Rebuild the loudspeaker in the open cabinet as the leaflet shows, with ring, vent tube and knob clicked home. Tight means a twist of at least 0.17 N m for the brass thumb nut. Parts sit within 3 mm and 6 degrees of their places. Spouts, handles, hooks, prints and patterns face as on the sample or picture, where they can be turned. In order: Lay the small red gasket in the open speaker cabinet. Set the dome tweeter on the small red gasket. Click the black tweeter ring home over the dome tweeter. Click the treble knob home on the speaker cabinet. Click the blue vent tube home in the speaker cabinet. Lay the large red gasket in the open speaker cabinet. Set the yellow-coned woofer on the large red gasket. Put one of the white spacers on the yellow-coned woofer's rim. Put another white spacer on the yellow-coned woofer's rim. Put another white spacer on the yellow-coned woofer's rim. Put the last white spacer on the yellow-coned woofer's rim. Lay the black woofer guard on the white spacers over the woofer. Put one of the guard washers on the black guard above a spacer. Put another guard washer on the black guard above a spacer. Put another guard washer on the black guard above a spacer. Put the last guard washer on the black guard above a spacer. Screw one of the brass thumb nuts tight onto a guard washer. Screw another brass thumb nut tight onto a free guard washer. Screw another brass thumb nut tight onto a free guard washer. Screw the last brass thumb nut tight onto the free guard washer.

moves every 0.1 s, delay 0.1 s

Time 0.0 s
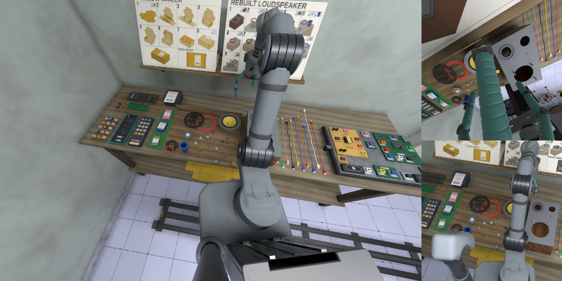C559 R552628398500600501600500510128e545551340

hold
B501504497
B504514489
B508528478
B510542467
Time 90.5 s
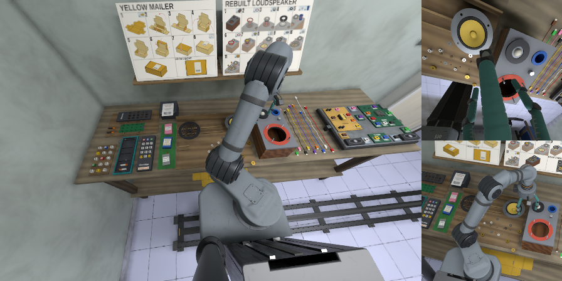C559 R562650384500600499540501592116e535559335

R461524526501501500500
R465531523501501500500e483520515
R470536519e486523515
R481537512e492522513
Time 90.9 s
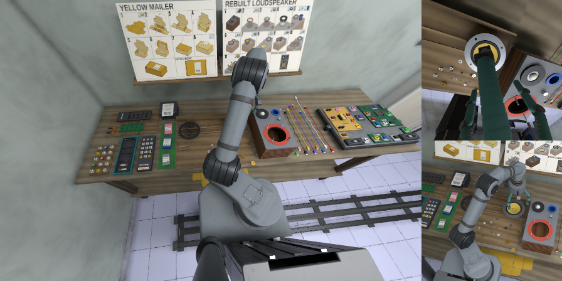C559 R546663394500600499541501591118e529568343

R490535507
R497525503
R499515500
hold
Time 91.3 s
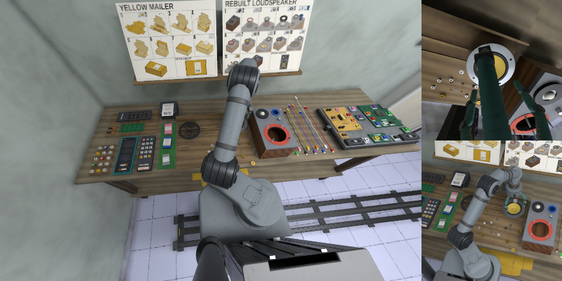C559 R543674396500600499541501591118e527574346

R500502500
hold
R501500500
hold
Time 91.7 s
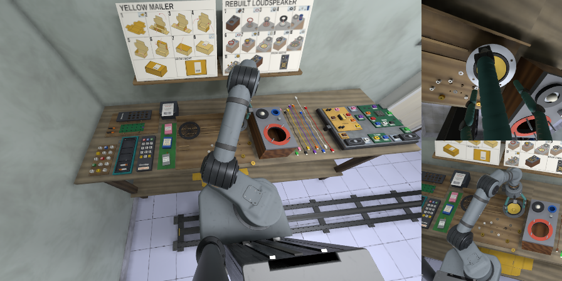C559 R543675396500600500541500591118e527574346

hold
hold
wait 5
R500505500
R500510501
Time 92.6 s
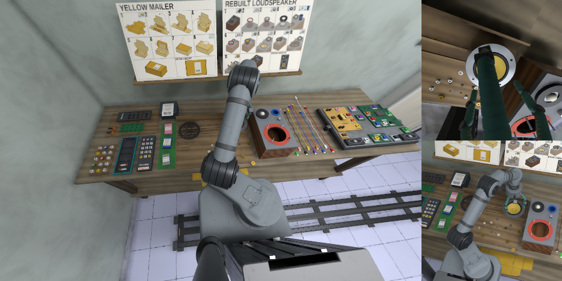C559 R543675396500600500541500591118e528574346

R500514501
R500515501
R500513500
R500509500
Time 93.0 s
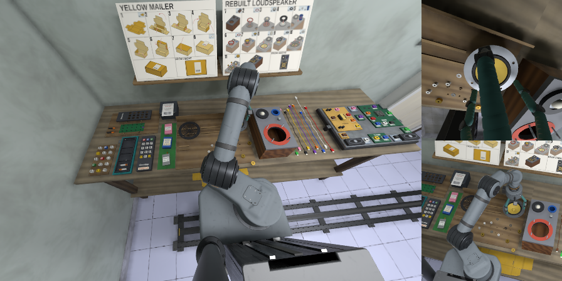C559 R543681396500600500541500591118e528577348

R500505500
hold
hold
R500500500500501500478
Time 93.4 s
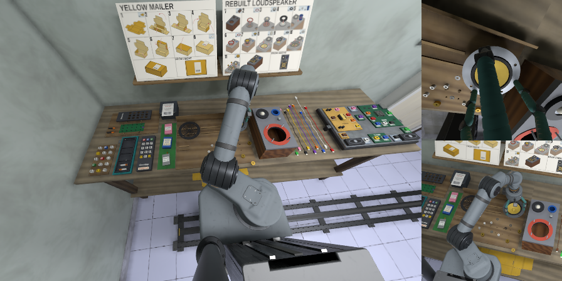C559 R543683396500600500541500591118e528579349

hold
R500500500500500500500
hold
hold
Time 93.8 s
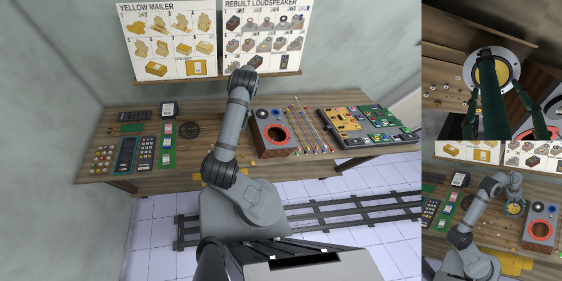C559 R543683396500600500542500591108e528579349

hold
hold
hold
R500494501
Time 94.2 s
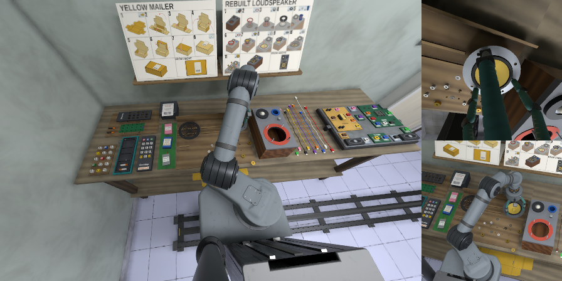C559 R543683396500600500542500591107e528579349

R500486500
R502472499
R503459498
R507453496
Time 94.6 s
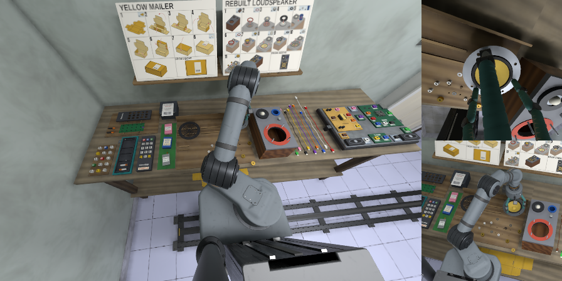C559 R544673395500600500542500591107e528573346

R510453494
R514455491
R518456489e506482485
R523459485
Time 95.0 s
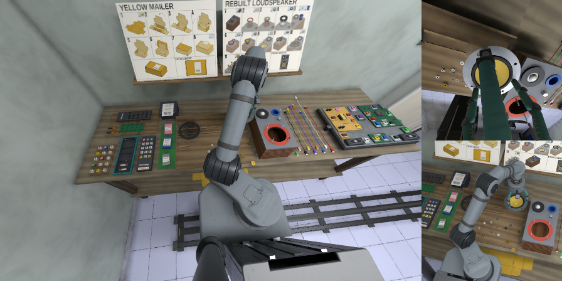C559 R550654392500600500542500591107e530563339

R526462483
R531467481
R533471479
R536475477
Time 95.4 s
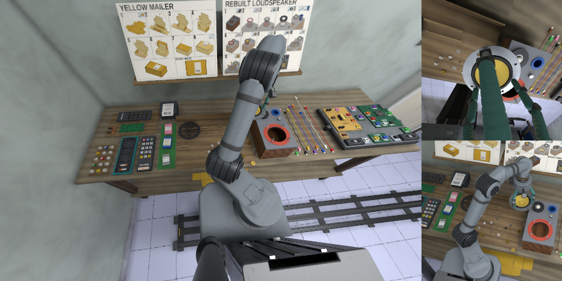C559 R562640384500600500542500591107e535556333

R536479476
R538484475
R539488475
R539494475
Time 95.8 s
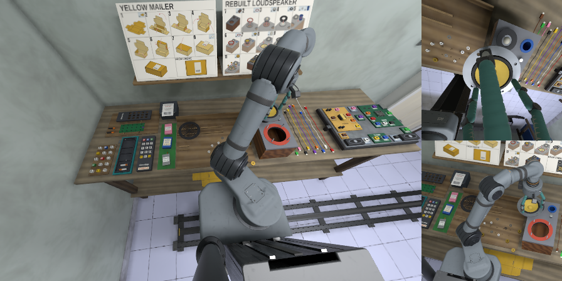C559 R578633374500600500541500591107e542553328

R539501474
R535510477
R530518480500500499500
R518524487e510510499
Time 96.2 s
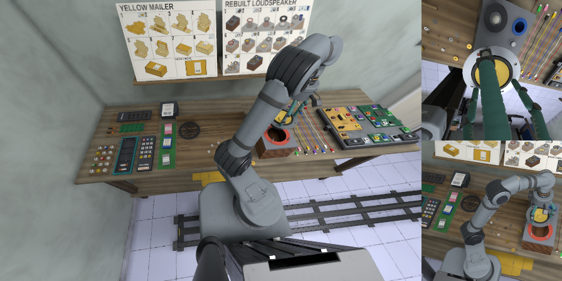C559 R594638364500600500542500591107e550553325

R508527494
R501527498
R499525500
R499521500
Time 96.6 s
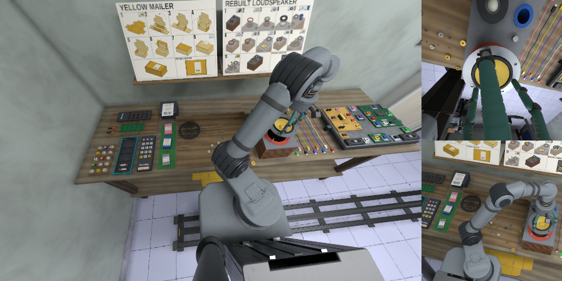C559 R596648362501600500542500591107e553557326

R499516500
R500510499
R499507499
R499502500
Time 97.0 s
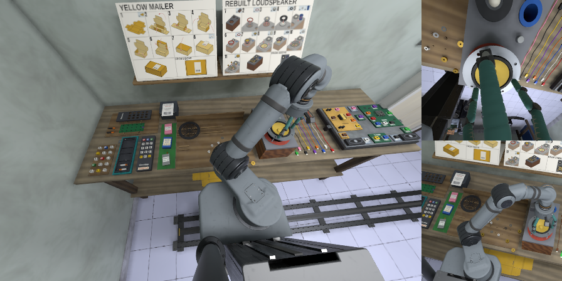C559 R596656362501600500542500591107e554560327

hold
hold
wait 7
R500499499
R500501499501501501500
